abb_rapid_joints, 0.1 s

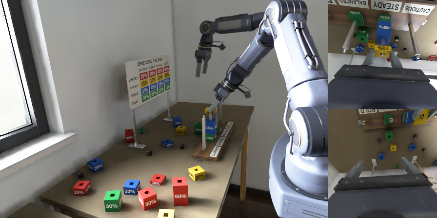R joints 10 30 10 62 -24 79 -7, 578 -331 324, 17 2 -99, -11 99 0, 110. L joints -67 60 -18 81 -38 46 87, 465 -187 183, 57 6 -82, -12 99 0, 44. Torso joints 536. Base. Camera 103 771 493, 53 -80 -29, -84 -53 -6
T_ROB_R: MoveAbsJ [9.8,29.7,9.9,61.6,-23.9,78.7,-7.4], vmax, fine, tool0;
T_ROB_R: g_MoveTo 110.0;
T_ROB_L: MoveAbsJ [-66.9,60.1,-18.0,81.3,-38.2,45.5,86.8], vmax, fine, tool0;
T_ROB_L: g_MoveTo 43.8;
Set_torso [535.7];
Set_base [0.0,0.0,0.0];

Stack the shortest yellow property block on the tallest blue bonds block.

T_ROB_L: MoveAbsJ [-66.9,61.2,-18.2,81.4,-38.3,44.5,87.5], vmax, fine, tool0;
T_ROB_L: g_MoveTo 33.2;
